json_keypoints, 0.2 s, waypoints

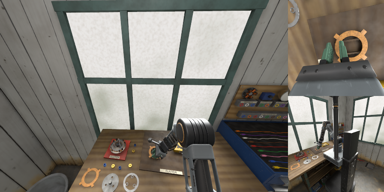R 469 108 58, 5 50 -86, 100 -8 1, 20. Base. Camera 31 170 771, 89 3 -46, 4 -100 0
{"arm": {"points": [463.9, 47.6, 161.8, 449.6, 109.3, 57.9, 489.1, 106.3, 58.2]}, "base": [0.0, 0.0, 0.000]}

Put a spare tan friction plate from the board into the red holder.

{"arm": {"points": [463.2, 49.0, 147.6, 447.4, 110.8, 43.7, 490.8, 107.2, 44.1]}}
